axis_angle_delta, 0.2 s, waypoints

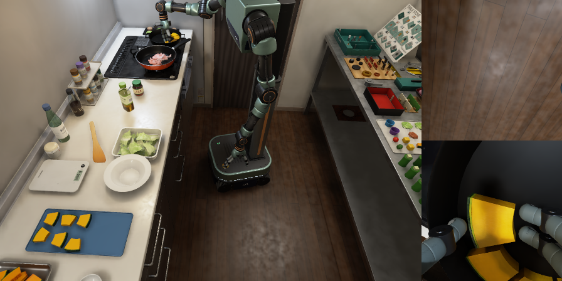R 440 -587 929, -6 19 -98, 29 -94 -20, 49, tips 0 -32 145, 12 33 147, -12 34 147. L 139 316 504, 10 9 -99, -99 4 -9, 126, tips 0 75 145, 12 -74 147, -12 -74 147. Base. Camera 534 1308 1875, -15 -66 -73, -98 21 1

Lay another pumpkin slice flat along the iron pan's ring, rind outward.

right position: -0.1 0.2 0.2; rotation: 0.97 0.26 0.00 3.5; gripper: 5.0; thumb: 0.0 0.0 0.0; index: 0.0 0.0 0.0; middle: 0.0 -0.1 0.0
left position: 0.0 0.0 0.0; rotation: 0.54 -0.84 -0.04 0.1
